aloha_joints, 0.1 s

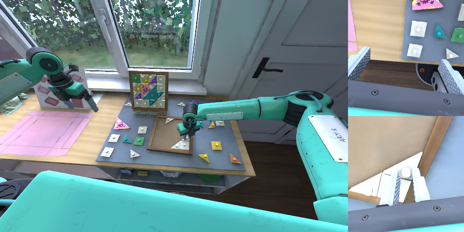R joints 85 19 -108 103 -100 72 58, 495 -8 809, 0 0 -100, 49 -87 0, 20. L joints 56 85 -44 117 93 -102 31, 441 480 1029, 0 0 -100, 0 -100 0, 110. Torso joints 614. Base. Head 9 49. Camera 132 14 1403, 65 10 -75, 15 -99 0
[0.983, 1.488, -0.769, 2.039, 1.630, -1.783, 0.542, 1.00, 1.488, 0.324, -1.887, 1.805, -1.739, 1.254, 1.007, 0.19, 0.614, 0.000, 0.000, 0.000, 0.155, 0.849]

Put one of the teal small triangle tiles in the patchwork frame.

[0.983, 1.487, -0.769, 2.039, 1.629, -1.784, 0.542, 1.00, 1.506, 0.346, -1.866, 1.798, -1.710, 1.274, 1.053, 0.22, 0.614, 0.000, 0.000, 0.000, 0.155, 0.849]
